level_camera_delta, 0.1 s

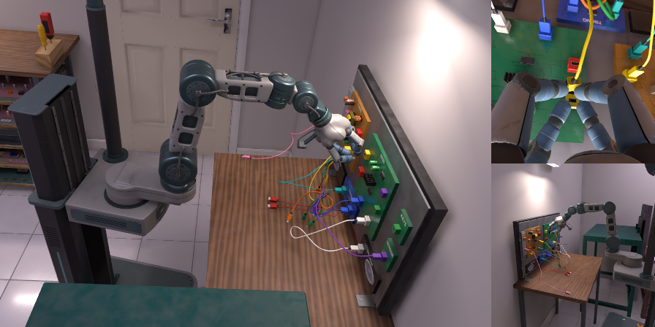R 392 733 1010, 70 71 6, 38 -44 81, 22, tips 0 -21 156, 15 0 155, 0 20 158, -17 0 156. Base. Camera 1068, 6 62 78, 100 -9 0

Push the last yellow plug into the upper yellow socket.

R500500500501500500485t500533479i459500464m500500500r500500500 B500500500
